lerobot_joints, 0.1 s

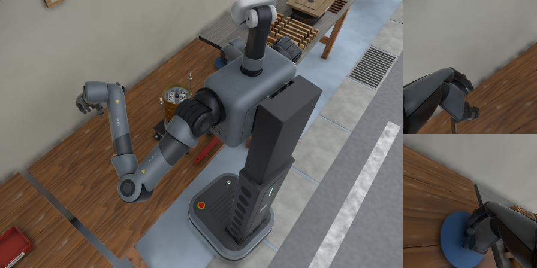R joints 19 21 5 56 10 -41 15, 608 -481 27, -1 -1 -100, 93 -36 0, 26, tips 17 25 123, 25 68 125, 6 68 125, -15 69 121. L joints -7 57 10 131 43 -82 36, 491 393 342, 0 -1 -100, -99 -17 0, 40, tips 17 -18 123, 26 -75 125, 6 -75 124, -15 -76 121. Torso joints 733. Base. Camera -374 583 1274, 43 -38 -82, -66 -75 0
{"right_j1.pos": 18.8, "right_j2.pos": 21.5, "right_j3.pos": 5.1, "right_j4.pos": 55.5, "right_j5.pos": 9.9, "right_j6.pos": -41.4, "right_j7.pos": 15.0, "right_grip.pos": 28, "right_thumb_x.pos": 16.5, "right_thumb_y.pos": 25.3, "right_thumb_z.pos": 123.4, "right_index_x.pos": 25.4, "right_index_y.pos": 68.2, "right_index_z.pos": 124.8, "right_middle_x.pos": 5.6, "right_middle_y.pos": 68.4, "right_middle_z.pos": 124.6, "right_ring_x.pos": -14.6, "right_ring_y.pos": 69.4, "right_ring_z.pos": 120.8, "left_j1.pos": -7.2, "left_j2.pos": 56.6, "left_j3.pos": 9.9, "left_j4.pos": 130.5, "left_j5.pos": 42.8, "left_j6.pos": -81.5, "left_j7.pos": 35.8, "left_grip.pos": 42, "left_thumb_x.pos": 16.8, "left_thumb_y.pos": -18.4, "left_thumb_z.pos": 123.4, "left_index_x.pos": 26.1, "left_index_y.pos": -75.1, "left_index_z.pos": 124.7, "left_middle_x.pos": 5.6, "left_middle_y.pos": -75.3, "left_middle_z.pos": 124.4, "left_ring_x.pos": -15.1, "left_ring_y.pos": -75.6, "left_ring_z.pos": 121.2, "t1.pos": 733.3, "forward.pos": 0.0, "left.pos": 0.0, "turn_left.pos": 0.0}

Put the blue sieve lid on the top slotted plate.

{"right_j1.pos": 18.8, "right_j2.pos": 21.5, "right_j3.pos": 5.0, "right_j4.pos": 55.4, "right_j5.pos": 9.9, "right_j6.pos": -41.3, "right_j7.pos": 15.0, "right_grip.pos": 20, "right_thumb_x.pos": 16.5, "right_thumb_y.pos": 29.3, "right_thumb_z.pos": 123.4, "right_index_x.pos": 25.5, "right_index_y.pos": 63.2, "right_index_z.pos": 124.8, "right_middle_x.pos": 5.6, "right_middle_y.pos": 63.4, "right_middle_z.pos": 124.5, "right_ring_x.pos": -14.6, "right_ring_y.pos": 64.4, "right_ring_z.pos": 120.8, "left_j1.pos": -7.2, "left_j2.pos": 56.6, "left_j3.pos": 9.9, "left_j4.pos": 130.5, "left_j5.pos": 42.7, "left_j6.pos": -81.5, "left_j7.pos": 35.8, "left_grip.pos": 43, "left_thumb_x.pos": 17.0, "left_thumb_y.pos": -18.4, "left_thumb_z.pos": 123.4, "left_index_x.pos": 26.0, "left_index_y.pos": -75.2, "left_index_z.pos": 124.7, "left_middle_x.pos": 5.6, "left_middle_y.pos": -75.2, "left_middle_z.pos": 124.5, "left_ring_x.pos": -15.6, "left_ring_y.pos": -75.9, "left_ring_z.pos": 121.2, "t1.pos": 733.3, "forward.pos": 0.2, "left.pos": 0.0, "turn_left.pos": 0.0}
